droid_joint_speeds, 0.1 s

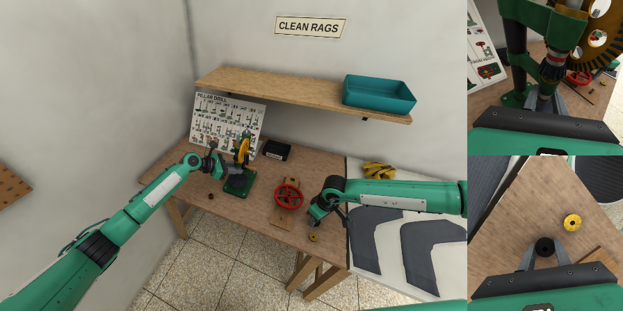R joints 78 65 -113 111 -109 61 -153, 465 -363 15, 0 0 -100, -43 90 0, 37. L joints 43 16 -49 79 87 -49 -52, 668 -73 134, 18 -89 -41, -98 -20 0, 27. Torso joints 675. Head -5 42. Camera 138 -9 693, 74 -6 -67, -9 -100 0

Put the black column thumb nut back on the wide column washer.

[0.07, 0.06, 0.03, 0.07, 0.05, 0.08, -0.02, 1.00, 0.00, 0.00, 0.00, 0.00, 0.00, 0.00, 0.00, 1.00, 0.001, 0.00, 0.00]
